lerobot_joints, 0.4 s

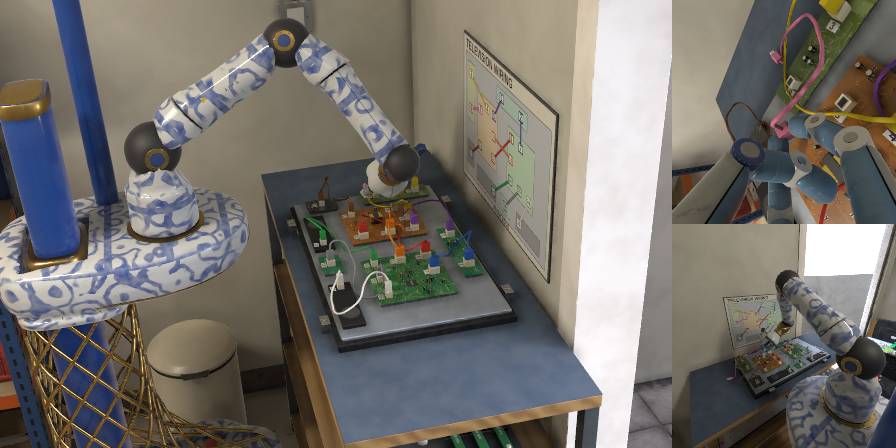R joints -6 53 -31 97 75 87 29, 534 72 109, 1 82 -57, -1 -57 -82, 21, tips 0 28 102, 7 9 147, -15 3 146. Torso joints 590. Base. Camera 107 -1742 1053, 15 86 -49, 98 -21 -6
{"j1.pos": -6.2, "j2.pos": 53.0, "j3.pos": -30.5, "j4.pos": 96.7, "j5.pos": 74.6, "j6.pos": 86.6, "j7.pos": 29.0, "grip.pos": 15, "thumb_x.pos": 0.0, "thumb_y.pos": 28.5, "thumb_z.pos": 102.2, "index_x.pos": 7.5, "index_y.pos": 8.6, "index_z.pos": 147.0, "middle_x.pos": -14.8, "middle_y.pos": 2.9, "middle_z.pos": 146.0, "t1.pos": 590.3, "forward.pos": 0.0, "left.pos": 0.0, "turn_left.pos": 0.0}

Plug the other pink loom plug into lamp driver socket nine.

{"j1.pos": -5.7, "j2.pos": 54.0, "j3.pos": -30.3, "j4.pos": 96.5, "j5.pos": 74.9, "j6.pos": 86.1, "j7.pos": 27.9, "grip.pos": 4, "thumb_x.pos": 0.0, "thumb_y.pos": 28.4, "thumb_z.pos": 102.0, "index_x.pos": -6.6, "index_y.pos": 4.9, "index_z.pos": 139.6, "middle_x.pos": -2.1, "middle_y.pos": 2.4, "middle_z.pos": 140.7, "t1.pos": 590.5, "forward.pos": 0.1, "left.pos": 0.0, "turn_left.pos": 0.0}
